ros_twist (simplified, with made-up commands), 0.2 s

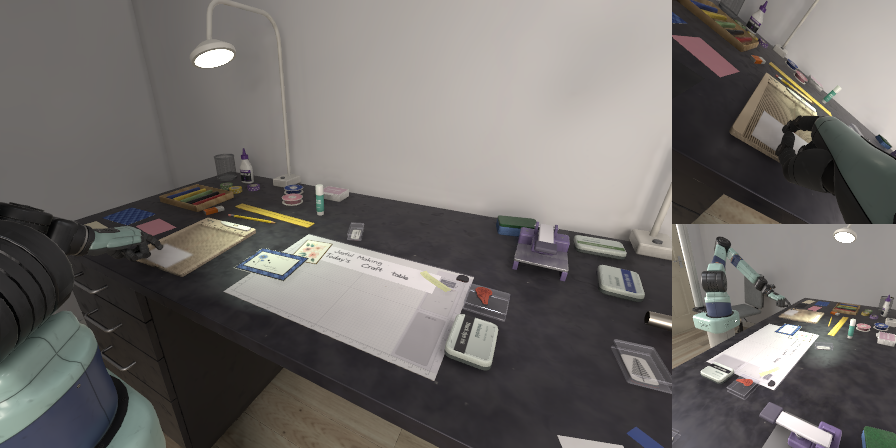R 303 297 14, 29 -1 -96, 96 -2 29, 0, tips 32 78 95, 29 110 121, 6 40 64, -10 38 59, -22 38 54. Camera -19 -422 404, 78 47 -41, 51 -86 -2

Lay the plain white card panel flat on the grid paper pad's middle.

twist: {linear: {x: 0.001, y: 0.002, z: -0.024}, angular: {x: 0.00, y: 0.00, z: 0.00}}
gripper: {position: 0.000}
thumb: {thumb_x: 0.000, thumb_y: 0.000, thumb_z: 0.000}
index: {index_x: 0.000, index_y: 0.000, index_z: 0.000}
middle: {middle_x: 0.000, middle_y: 0.000, middle_z: 0.000}
ring: {ring_x: 0.000, ring_y: 0.000, ring_z: 0.000}
little: {little_x: 0.000, little_y: 0.000, little_z: 0.000}
